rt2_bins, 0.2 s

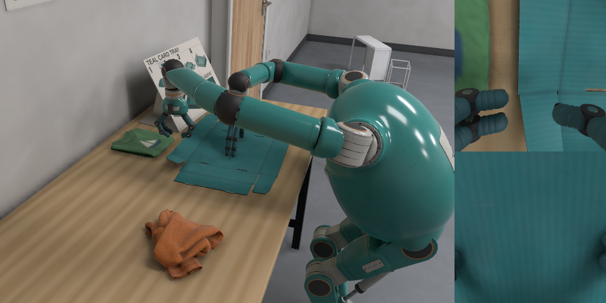R 478 -56 817, -1 -1 -100, 1 100 -1, 126, tips 0 -75 145, 12 75 147, -12 75 146. L 655 84 880, -2 0 -100, -100 0 2, 36, tips 0 27 129, 12 -26 130, -12 -27 131. Base. Camera 134 1285 1548, 24 -84 -48, -96 -29 3

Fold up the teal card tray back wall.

0 128 128 125 128 128 128 0 128 128 128 128 128 128 128 128 128 128 126 120 128 128 128 181 128 128 128 128 128 128 128 128 128 128 128 128
